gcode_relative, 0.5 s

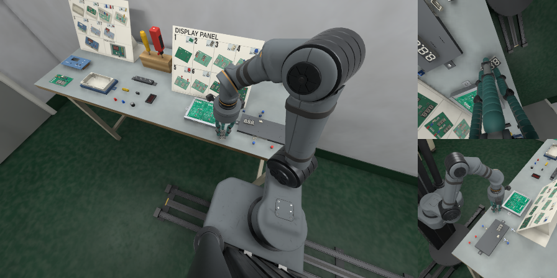R 365 249 24, 0 0 -100, -96 -29 0, 30. Base. Camera 1 190 635, 44 16 -88, 33 -94 0

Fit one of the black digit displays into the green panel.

G91 G1 X6.0 Y15.7 Z45.0 A6.7 B-7.5 C-2.0 S25.3
